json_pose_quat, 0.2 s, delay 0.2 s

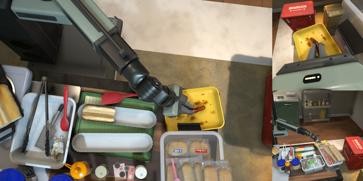R 668 -427 52, 67 -7 -74, 1 -99 10, 13. Camera 476 -612 1070, -3 22 -97, 99 13 0
{"arm": {"position": [0.668, -0.427, 0.052], "rotation": [0.047, 0.931, 0.023, 0.360], "gripper": 0.013}}

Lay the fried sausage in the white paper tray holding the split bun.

{"arm": {"position": [0.668, -0.427, 0.102], "rotation": [0.048, 0.930, 0.023, 0.364], "gripper": 0.011}}
